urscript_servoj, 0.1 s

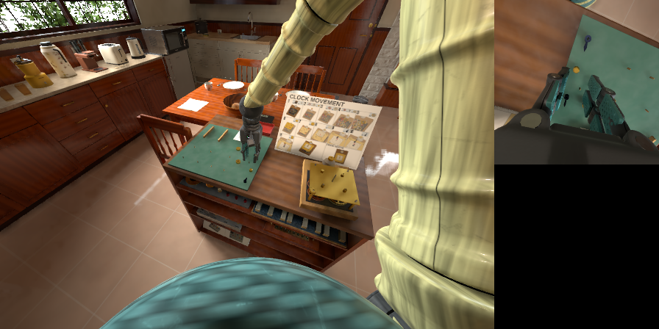R joints 144 3 18 112 -22 -37 56, 675 -89 105, -1 -1 -100, 43 90 -1, 36. Torso joints 608. Base. Camera 131 -10 608, 70 -8 -71, -11 -99 0
servoj([2.5105, 0.0488, 0.3129, 1.9485, -0.3786, -0.6453, 0.9812])
rq_move(174)
set_torso([0.608])
set_base([0.000, 0.000, 0.0000])

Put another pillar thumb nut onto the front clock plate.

servoj([2.4442, 0.0526, 0.3756, 1.8591, -0.4448, -0.6851, 0.8405])
set_base([0.000, 0.000, 0.0005])
